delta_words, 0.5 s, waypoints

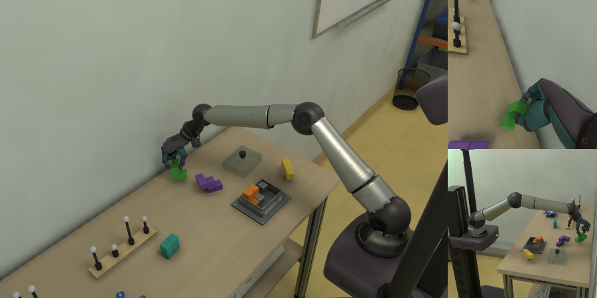R -185 931 1060, 0 100 0, -100 0 -6, 12, tips 15 27 124, 15 64 125, 6 44 67, -10 40 59, -21 40 54. Base. Camera 1008, 0 63 78, 100 1 0

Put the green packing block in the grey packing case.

R right 100 up 60 near 50 ccw 14 close 12t501516496i502485495m500501496r500501498l500502497 B500500500
